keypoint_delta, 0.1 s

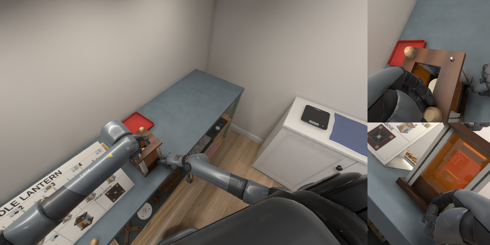R -84 795 359, -32 94 12, -87 -34 35, 0, tips 35 77 94, 30 110 121, 6 40 65, -13 37 60. L -208 597 323, 7 95 -31, 19 -31 -93, 31, tips 17 -23 123, 26 -71 124, 6 -70 125, -13 -40 66. Base. Camera 800, 0 76 65, 100 0 0

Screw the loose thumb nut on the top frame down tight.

R500508501506501498506502498t500500500i499488503m500500500r500500500 L485501495552499520507501508t500500500i500501500m500500500r500500500 B500500500
